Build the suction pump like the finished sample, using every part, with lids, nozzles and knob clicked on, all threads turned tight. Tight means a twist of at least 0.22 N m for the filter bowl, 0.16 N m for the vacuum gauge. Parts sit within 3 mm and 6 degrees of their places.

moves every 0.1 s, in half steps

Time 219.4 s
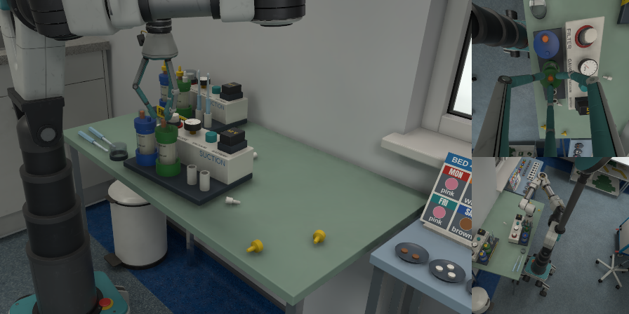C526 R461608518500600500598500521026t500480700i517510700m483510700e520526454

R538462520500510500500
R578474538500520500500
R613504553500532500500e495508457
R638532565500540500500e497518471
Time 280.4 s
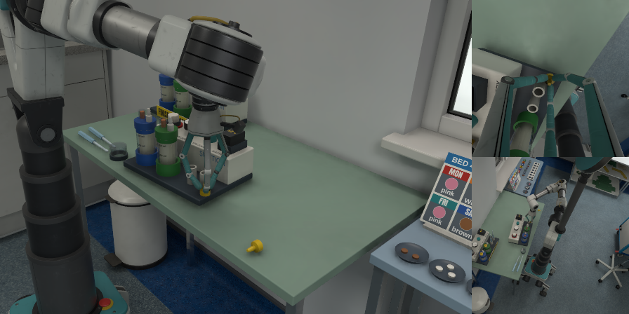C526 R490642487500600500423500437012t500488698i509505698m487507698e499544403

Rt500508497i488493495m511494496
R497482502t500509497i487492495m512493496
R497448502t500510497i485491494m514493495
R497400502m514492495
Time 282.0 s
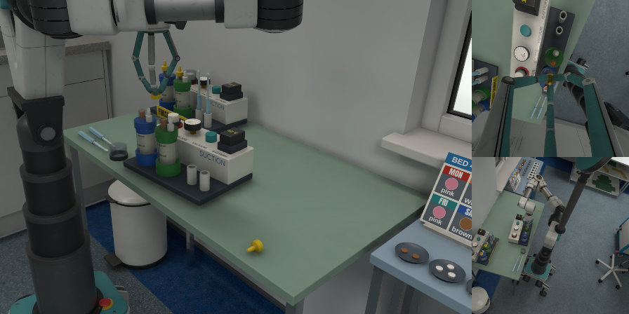C526 R454594524501600499416500446012t500488698i509505699m487507698e521530465

R413546568
R449558535
R476550512
R490530502
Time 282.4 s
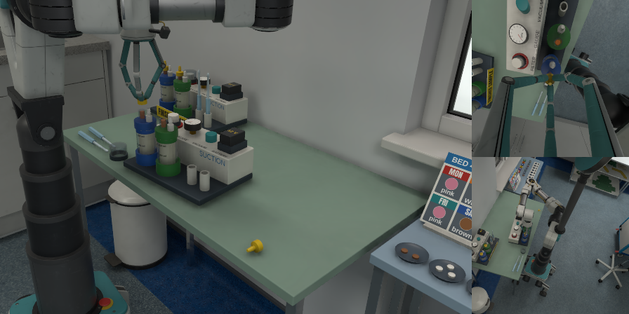C526 R445601531500600500415500447012t500488698i509506699m487507698e519534483

hold
hold
hold
hold
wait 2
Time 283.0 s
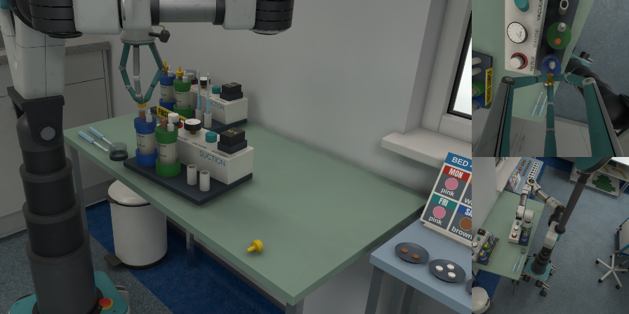C526 R445603531500600500415500447012t500488698i509506699m487507698e519535483

hold
R496498501
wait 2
R498500504493500505500
R503502508483500514500
R507506514473500524500
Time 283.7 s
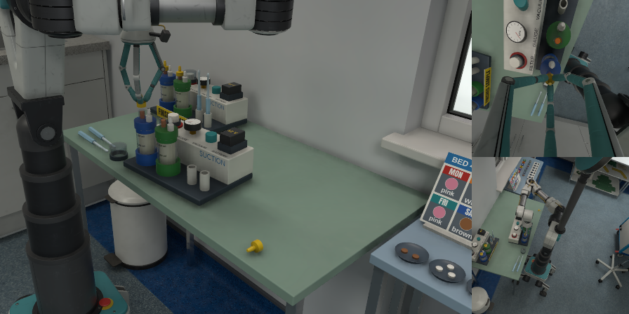C526 R445603531499600499415498447012t500488698i509506699m487507698e519536484

R510508515468500527500
R509510516469500526500
R505510511478500518500
R500510507
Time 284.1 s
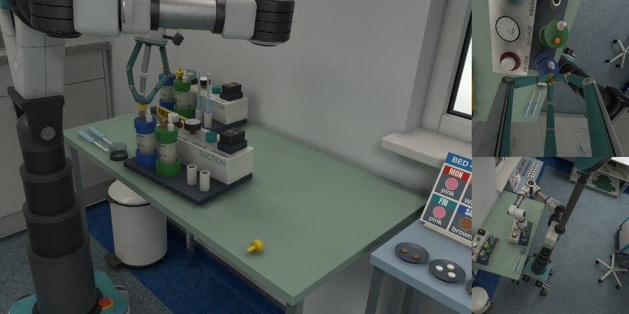C526 R446604532485597483417478449012t500488698i509506699m487507698e519541483

R497508500
R493504497
R493502497
R492500496502500499500
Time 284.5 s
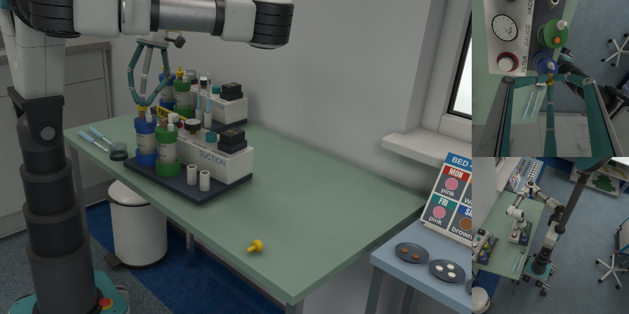C526 R446605532483596480417475450012t500488698i509506699m487507698e519542483

R491500494510500493500
R489498491517500486500
R488498489524500478500
R488500489529500475500e502468496
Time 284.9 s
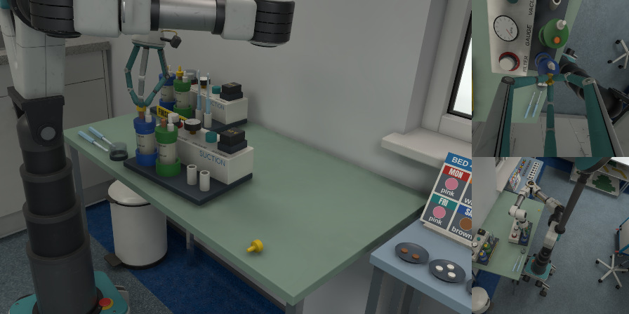C526 R445605531488598486416483448012t500488698i509506699m487507698e519541483

R489502491526500477500
R491502494522500482500
R492502496514500488500t500509497i486492494m513493495
Rt500511496i483490493m515491494
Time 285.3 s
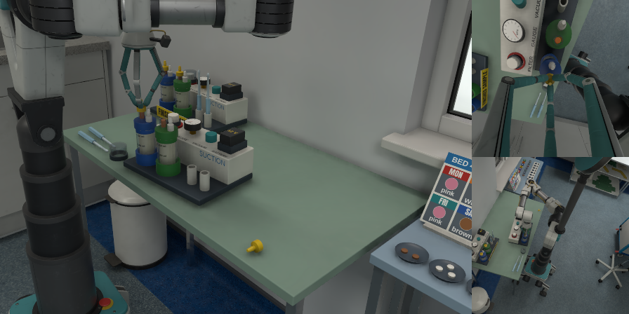C526 R445606531499600499415499447012t500488698i509506699m487507698e519537484

Rt500513496i481489492m517490493
hold
hold
R498508501t500513495
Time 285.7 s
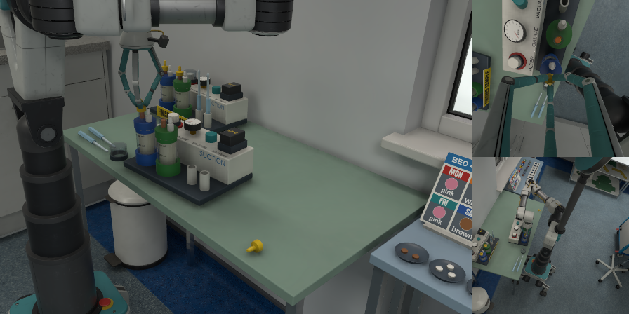C526 R445606531500600500415500447012t500488698i509505699m487507698e519536484

R497512500
R497518500
R497522500
R497526500
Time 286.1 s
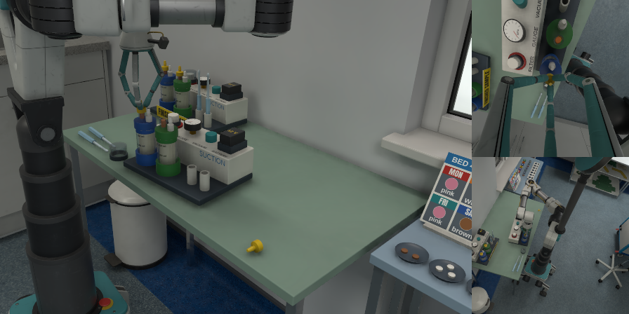C526 R445607531500600501415501447012t500488697i509506699m487507698e519537484

R497528500
hold
hold
R498514501
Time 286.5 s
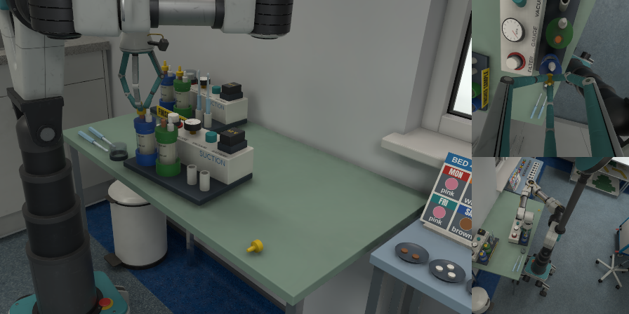C526 R444608531500600501415501447012t500488698i509505698m487506698e519538484

R500506500
R500500500
R498498501
R497496500
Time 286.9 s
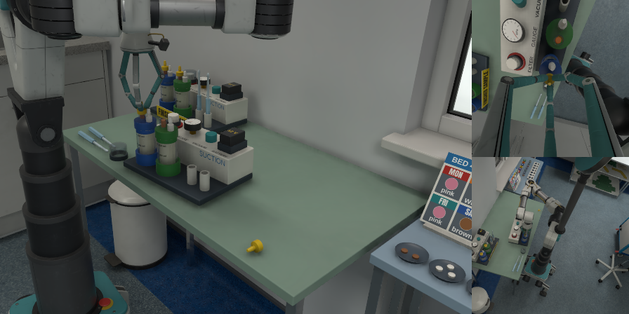C526 R445608531500600500415500447012t500488698i509505698m487506698e519538484

hold
hold
Rt500508498i488493495m511495496
hold
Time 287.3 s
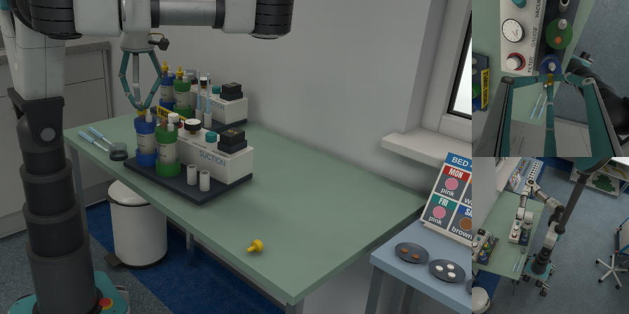C526 R445607531500600500415500447012t500488698i509505699m487507698e519538484

hold
Rt500506498i490494496m510495497
Rt500500499i498499498m503499499
Rt500492501i507504500m496503501
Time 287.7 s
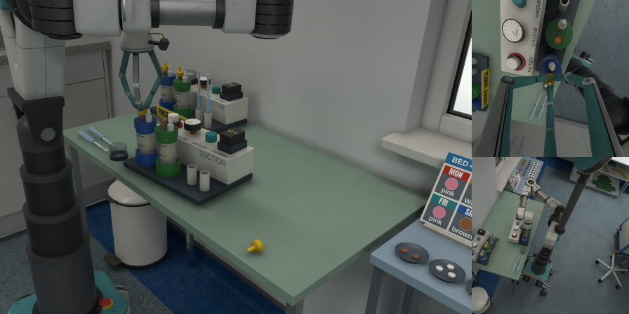C526 R445607531500600500415500447012t500487698i509505698m487507698e519538484

Rt500490501i510506501m494504501
Rt500491502i510506502m493505502
Rm496502501
Rm499501500
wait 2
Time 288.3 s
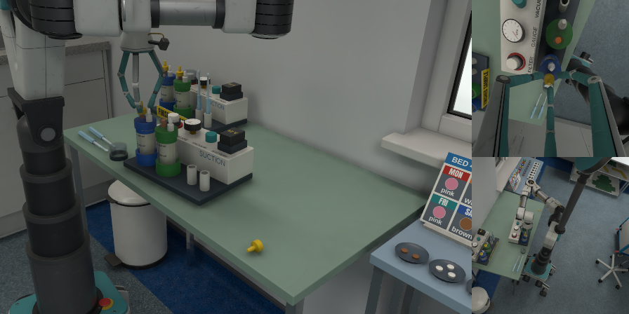C526 R445607531500600500415500447032t500477700i520511700m481511699e519538484

R504464499t500496500i503502500m496502500
R517434493500498500500
R550416470500482500500
R581426441500464500500
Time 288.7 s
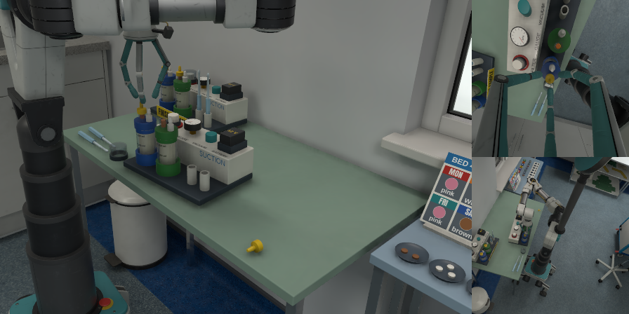C526 R449599529500600500417500444040t500473700i522513700m477513699e520533480

R608466413500442500500
R621506397500428500500e489520257
R621538384499416498500
R616552380499408498500
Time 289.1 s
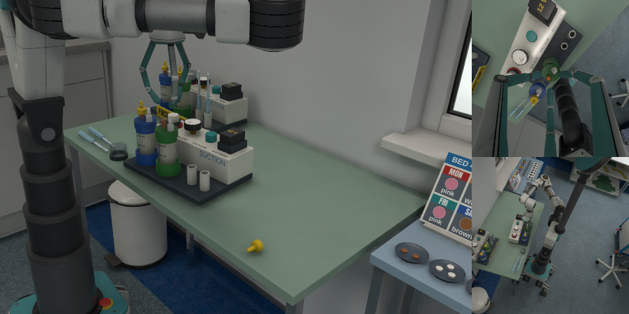C526 R468599513499600501443500418040t500473700i523513700m477513699e520535446

R608556376499404498500
R599556373499402498500
R588556368499400498500
R582556365499400498500
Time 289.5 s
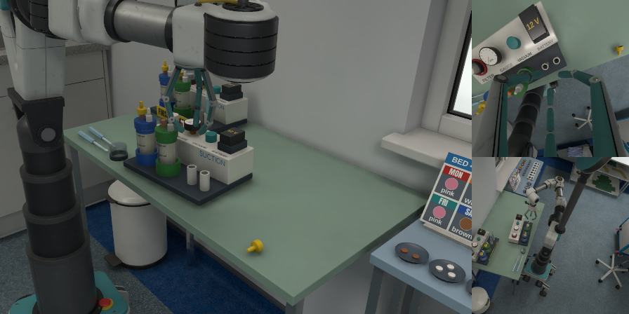C526 R482607496499600500485500401040t500473700i523513700m477513699e506538412

R578556363500400497500
R578556363500400497500
R579556362500400497500
R584556361499400498500e368472402
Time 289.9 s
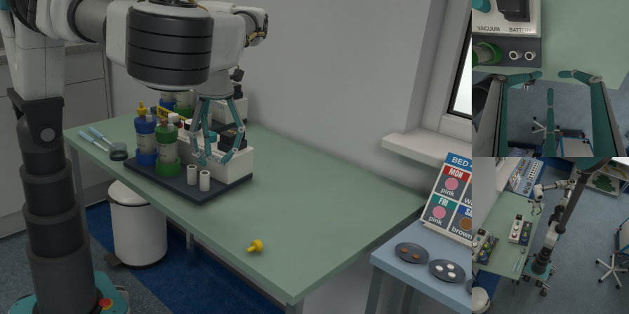C526 R494616475499600500536501407040t500473700i523513700m477513699e484535388

R591556361499400498500e386474428
R598558364499402498500e405484444
R602562366499408498500
R599564373499416498500
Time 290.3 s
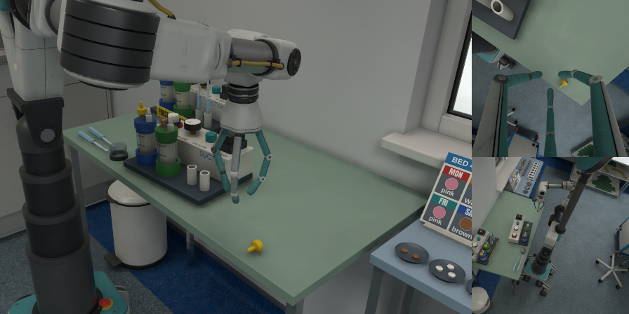C526 R511627452499600500581501441040t500473700i523513700m477513699e469531378

R577570400499434498500
R551574433500454497500
R525560466500474497500
R511540485499486498500
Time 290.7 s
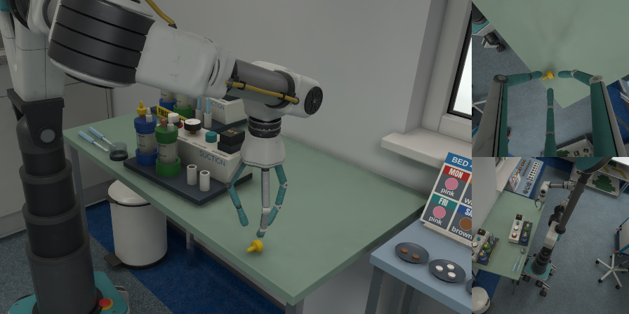C526 R520637441500600500593500463040t500473700i523513700m477513699e467530377

R502518496499494498500
hold
R498500501
hold
hold
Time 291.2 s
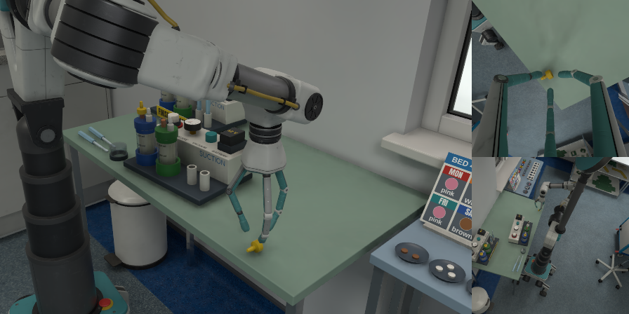C526 R520639440500600500594500465040t500473700i523513700m477513699e468530377

R503512508
R508524514500498500500
R507534514
R504536509
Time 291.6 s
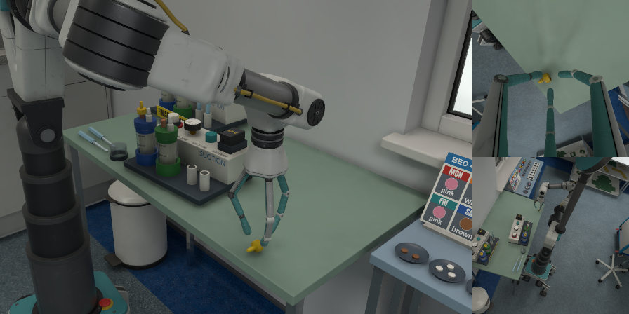C526 R521643442500600500594500465040t500473700i523513700m477513699e470531379

R499534506
R497530502
R498520501
R498512501
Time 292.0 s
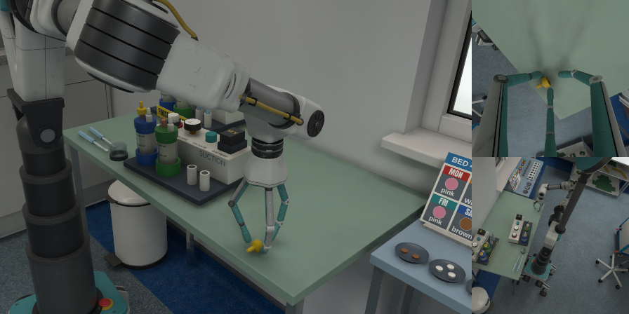C526 R522647442500600500594500466040t500473700i523513700m477513699e473532380

hold
hold
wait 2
Rt500504500m507496498
Rt500507499
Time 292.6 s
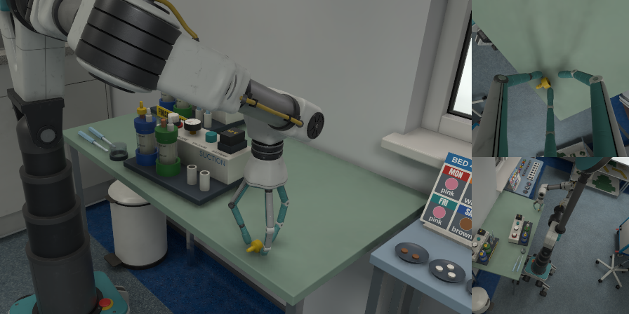C526 R522648442500600500594500465038t500474700i523513700m478512699e473532380

Rt500507499m507496498
Rt500506499m507496498
Rt500506499m507496498
Rt500506499m506495498
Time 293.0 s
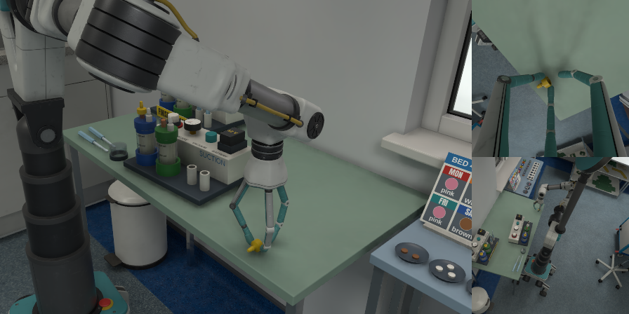C526 R522648442500600500594500465030t500480699i523513700m485511697e473532380

Rm503495498
Rm503494498
hold
Rm503494499
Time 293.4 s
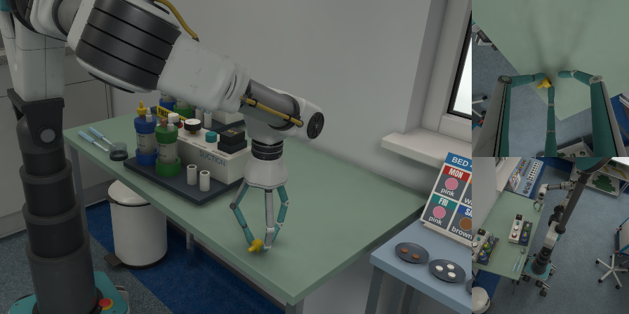C526 R522648442500600500594500465029t500481699i523513700m485511697e473532380

hold
hold
R488478511500516500500
R478460525500532500500
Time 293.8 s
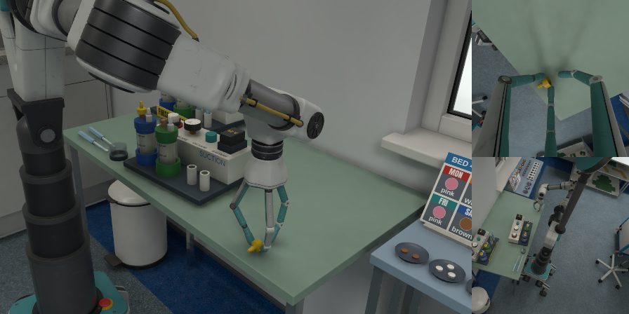C526 R521648442500600500593500464030t500481699i523513700m485511698e473532380

R465450544500556500500
R455454558500576500500e503506500
R450462564500590500500e508510504
R449466567500596500500
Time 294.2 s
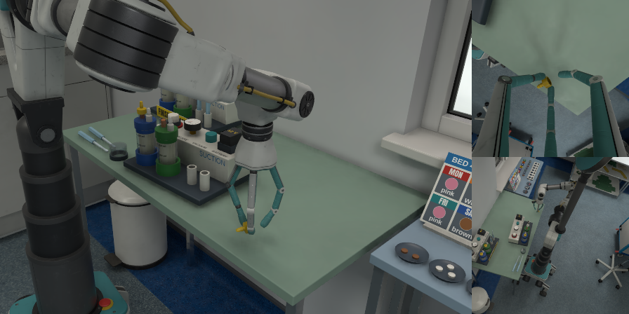C526 R517642448500600500580500440030t500481699i523513700m485511698e473533380

R450470564500598500500
R450470564500598500500
R450470561500600500500
R452470560500600500500
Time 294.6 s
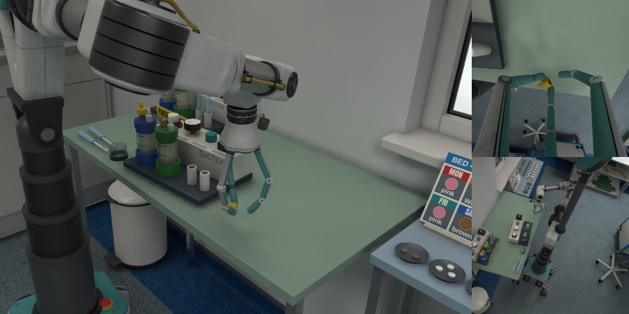C526 R509637459500600500533500406030t500481699i523513700m485511698e477534382

R452472560500600500500
R452472560500600500500
R450472561500600500500
R450470564500600500500
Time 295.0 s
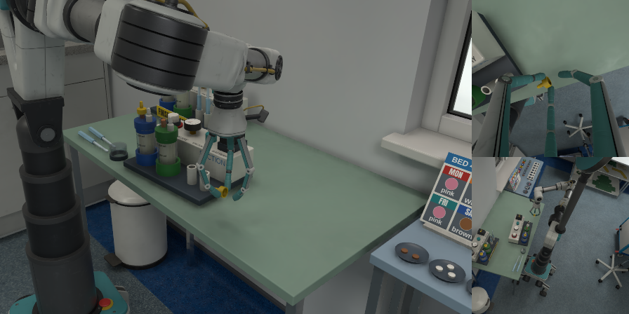C526 R501633469500600500481500402030t500481699i523513700m485511698e482535386

R446468567500600500500
R446470569500596500500
R450484561500582500500
R458500551500564500500
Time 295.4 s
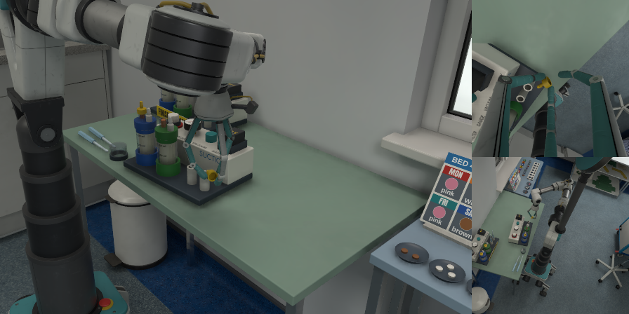C526 R494629479500600500436500423030t500481699i523513700m485511698e490538393

R471508535500542500500
R482508520500524500500
hold
hold
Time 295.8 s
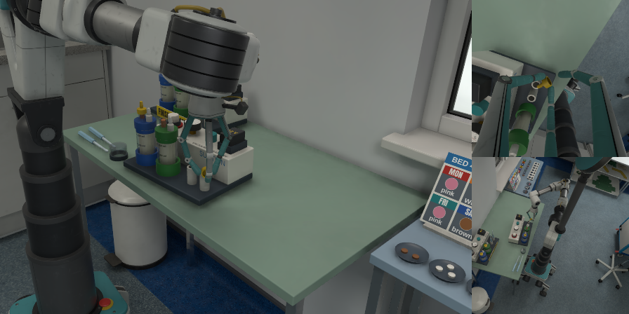C526 R491630483500600500423500436030t500481699i523513700m485511698e494539397

hold
hold
R497510502
R497522502
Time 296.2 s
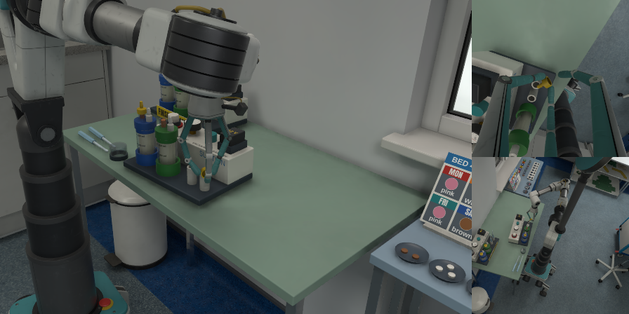C526 R490631483500600500423500437030t500481699i523513700m485511698e494540397

R497532502
R497536502
R498536504
R496534508
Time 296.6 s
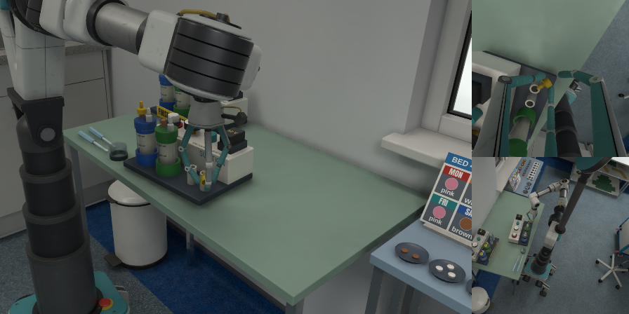C526 R490637484500600500423500437029t500481699i523513700m485511698e496541398

R496530512502502499500
R494528516e513504515
R494522516
R496518512500500500500
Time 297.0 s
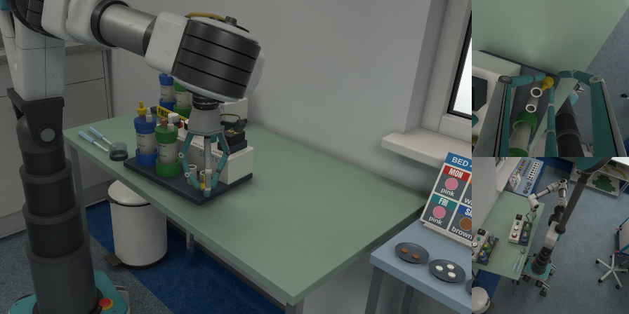C526 R490641486500600500422500437029t500482699i523513700m486512697e498542401

R497514507
R498512504
R497510500
R498508494
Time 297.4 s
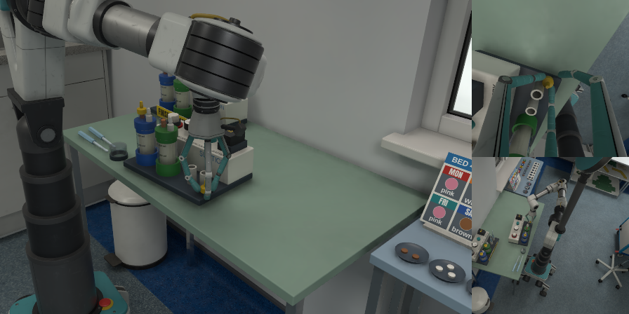C526 R490643486500600500422500437029t500482699i523513700m486512697e499543403

R498506490
R500504486
hold
hold
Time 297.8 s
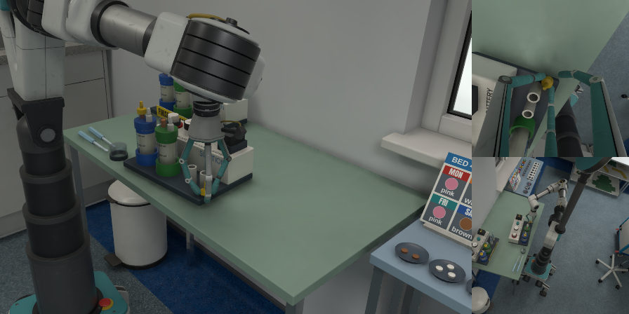C526 R490644484500600500422500437029t500481699i523513700m485511698e498543401

hold
hold
Rt500503499m502495499
Rt500501500m501498500
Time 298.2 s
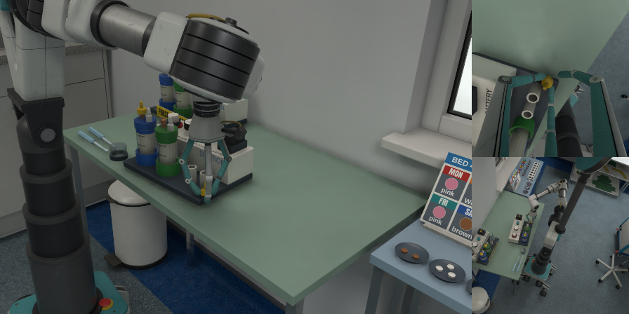C526 R490644484500600500422500437029t500481699i523513700m485511698e498543401

Rt500499500m499500500
Rt500499500i501501500m499501500
Rt500498500i502501500m498501500
Rt500498500i503502500m498501500
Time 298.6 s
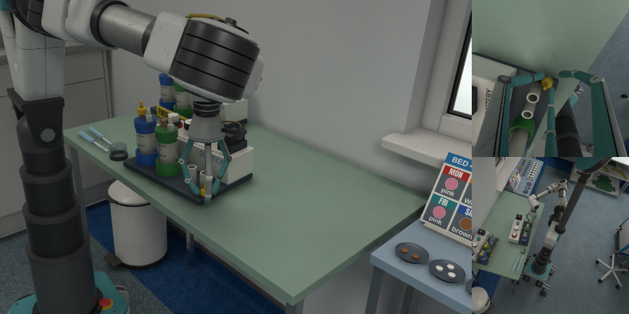C526 R490644484500600500422500437033t500479699i524514700m483512698e498542401

Rt500493500i505503500m495502500
Rt500492500i503502500m494502501
Ri501500500m494502501
Ri498499500m496501501
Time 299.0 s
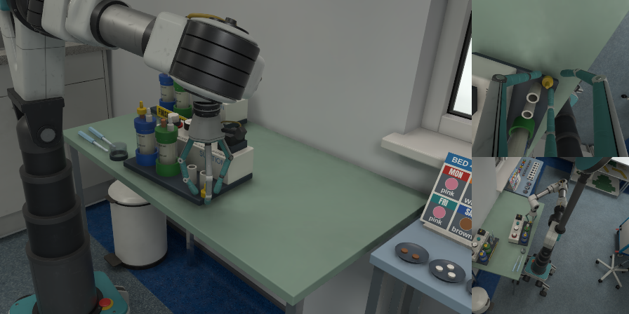C526 R490644484500600500422500437045t500471699i527516700m477514699e498543401

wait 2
R496496501m499500500
R496494505
R496490508
R495488513
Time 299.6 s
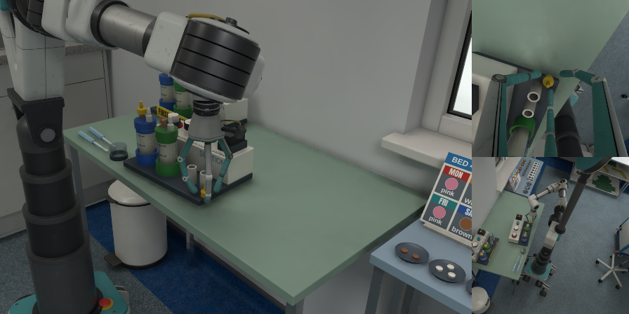C526 R490644485500600500422500437046t500471699i526515700m475515699e498543401

R495486513
hold
R495492506
hold
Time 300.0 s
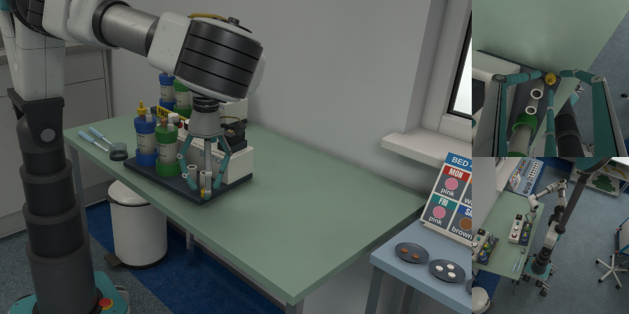C526 R490642486500600500422500437046t500471699i526515700m475515699e499543402

R497496502
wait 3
Rt500503500i497498500m502499500
Rt500505500i495497500m504498500
Rt500505500i495497500
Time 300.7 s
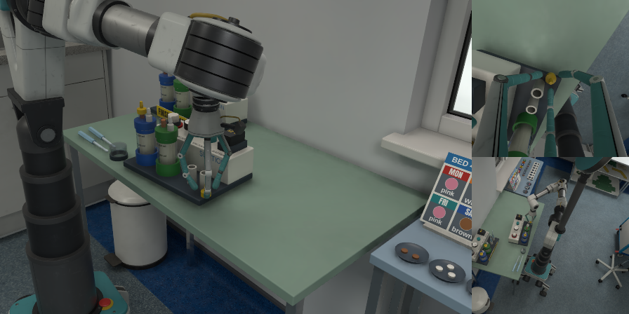C526 R490642486500600500422500437038t500475699i522513700m478513699e499543402

Rt500505500i495497500m504498500
Rt500505500i495497500m503498500
Rt500505500i495497500m503498500
Rt500505500i495497500m503498500
